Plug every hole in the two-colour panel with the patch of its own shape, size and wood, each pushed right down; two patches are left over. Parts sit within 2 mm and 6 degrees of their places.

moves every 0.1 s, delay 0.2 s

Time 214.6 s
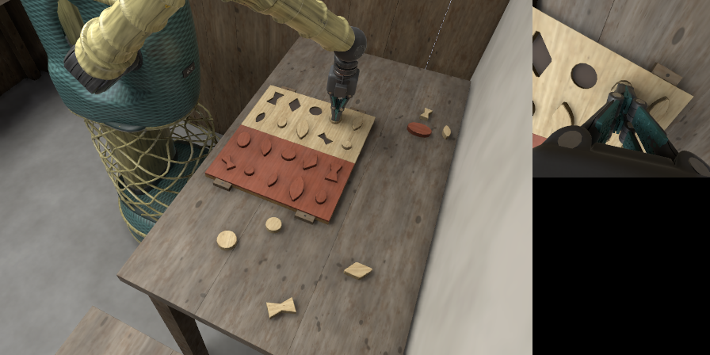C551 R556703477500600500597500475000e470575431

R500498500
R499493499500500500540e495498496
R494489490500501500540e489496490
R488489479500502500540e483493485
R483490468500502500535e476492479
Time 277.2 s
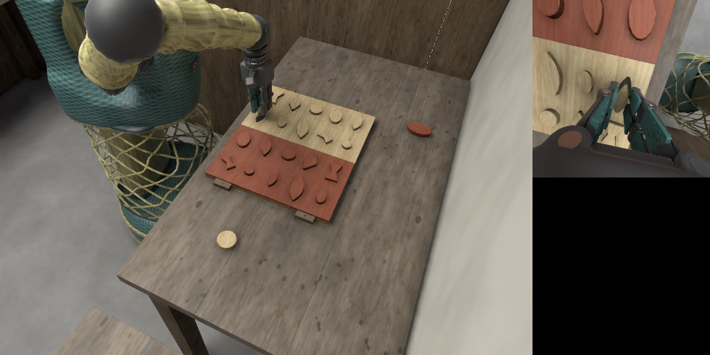C551 R499699480509599492414512549020e449582391

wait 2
R499501498
R497503496
R496505495
R497506496
R498507498
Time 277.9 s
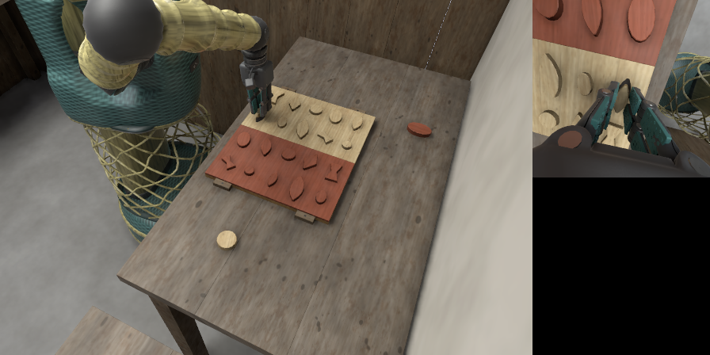C551 R498700479509599492414512549020e448582390

R500507500
R500506501500498500500
R500505501500496500500
R499504500500501500500e503503499
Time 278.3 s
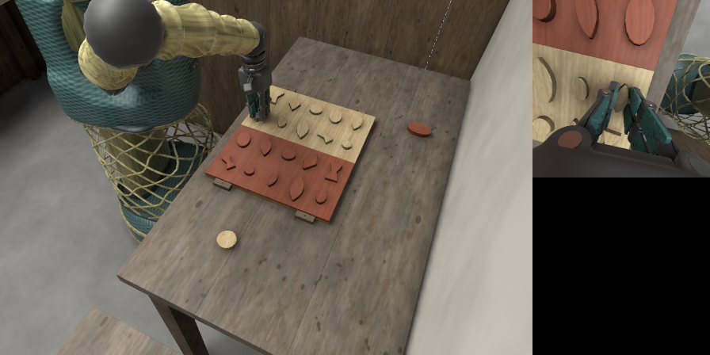C551 R497703478509599492414512549020e449583389

R499503500500506500500e503502500
R500501500500503500500
R500501501500499500512
R500501501500498500500
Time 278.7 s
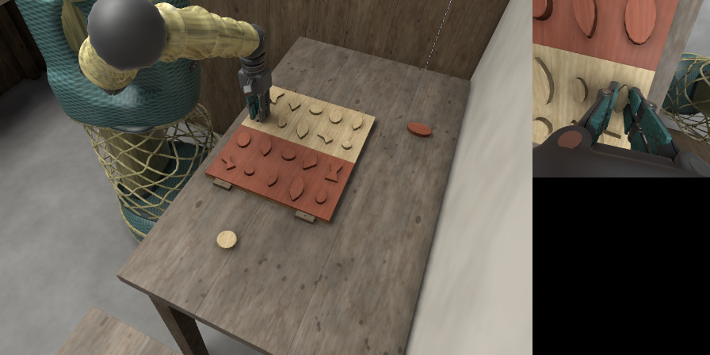C551 R497704478510599492414512550020e450584389

hold
hold
R500499500
R499493500502500503500
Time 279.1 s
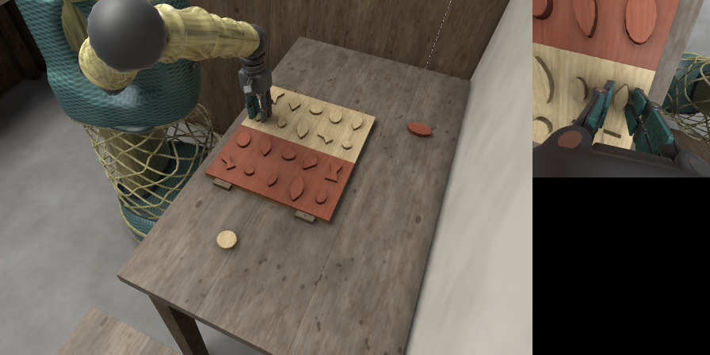C551 R497704478510599492414512549031e449584389

R499487501504500505500
R500490500505499506500
R502497499505499506500
hold
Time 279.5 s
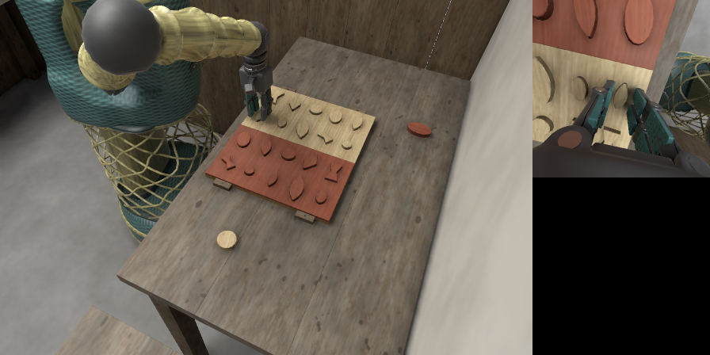C551 R497701478506600495413507549032e447585387

R501500500501500501500
hold
R500500500500500500468
R500500500
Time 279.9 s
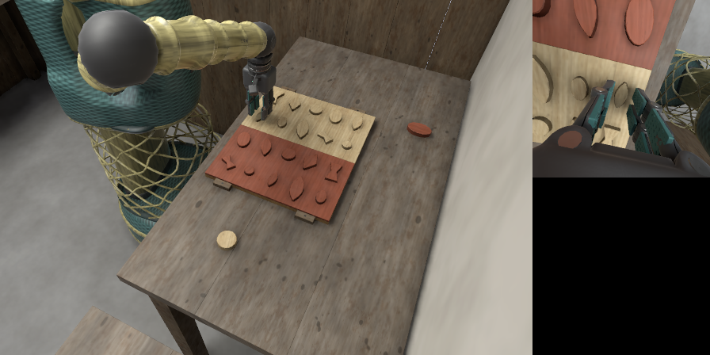C551 R498700477500600500413500549032e446588384

hold
hold
hold
hold
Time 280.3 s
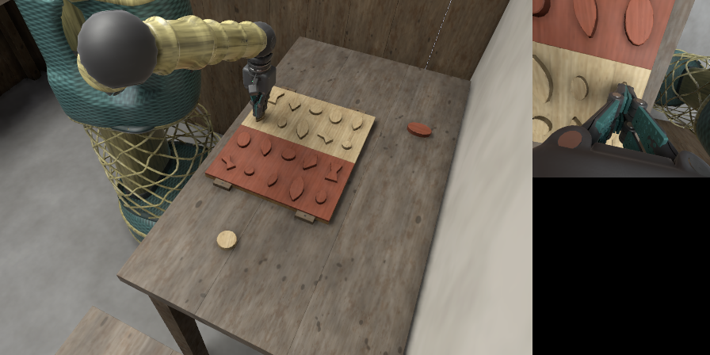C551 R498700478500600500413500549000e446588384

R500502500
R500506500
R500508500
R500508501
R500505501
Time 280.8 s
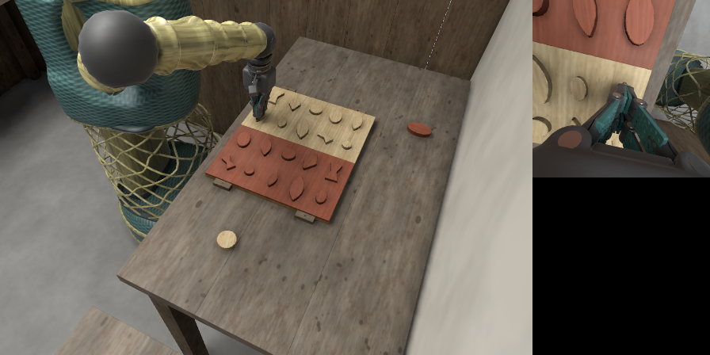C551 R498702477500600500413500549000e446588384

hold
hold
R500497500e498503497
R500491500500500500540
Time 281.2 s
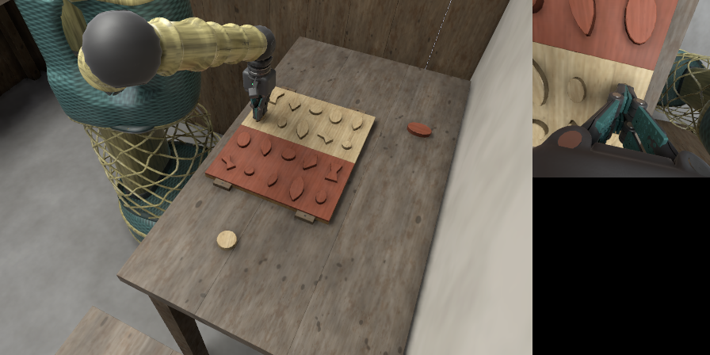C551 R498703478500600500413500549000e447588384

R500483500500500500540
R501476499500500500540
R503468497500500500540e482494496
R505462495500500500540e480494495
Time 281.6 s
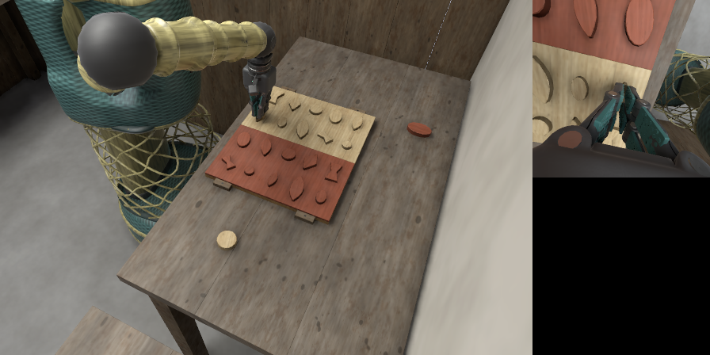C551 R498699477500600500413500549017e445588383

R507460492500500500540e479494495
R510460490500500501540e480496495
R513464486500500501527e483499495
R516471483e487501495
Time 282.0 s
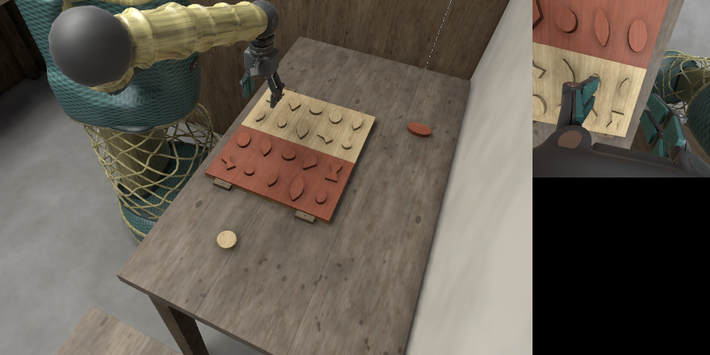C551 R500683475501600500413501549085e436585381

R516481482e492502495
R514489484e496503496
R510495489
R506499494
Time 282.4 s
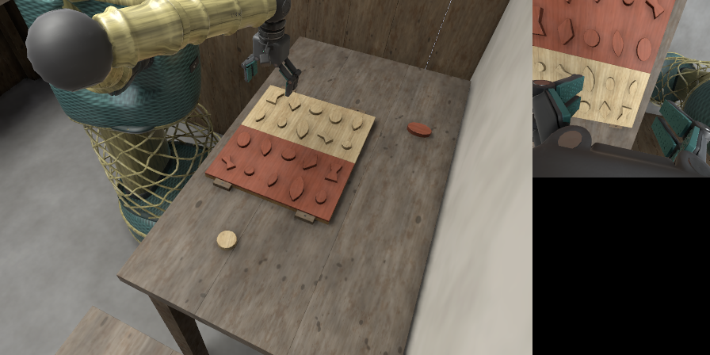C551 R506670468500600501413500549112e430586379

R503500498
hold
hold
hold
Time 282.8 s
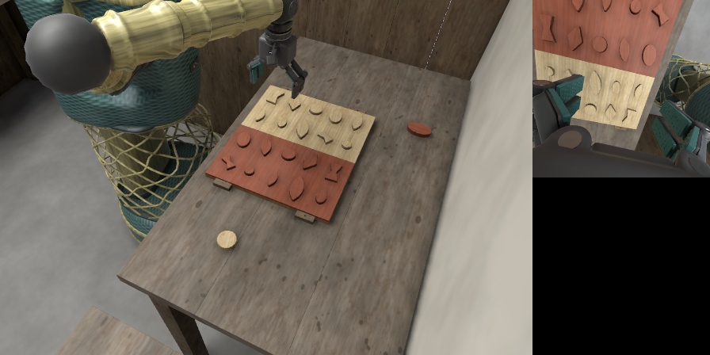C551 R509669464500600500413500549112e430587378

hold
hold
hold
hold
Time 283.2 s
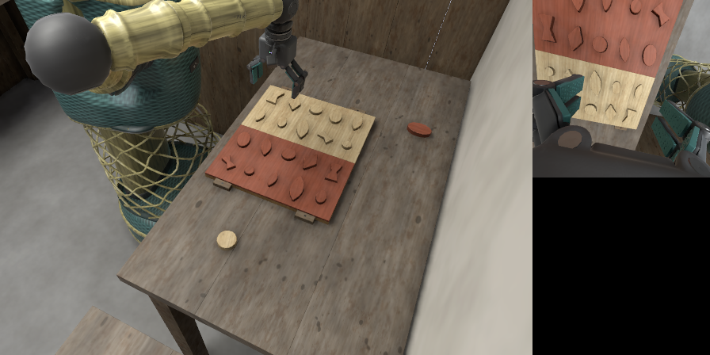C551 R509669464500600500413500549112e430586378

hold
hold
hold
hold
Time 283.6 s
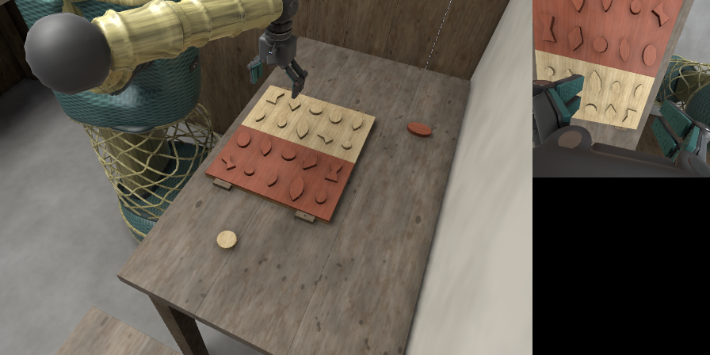C551 R509669464500600500413500549112e430586378

done
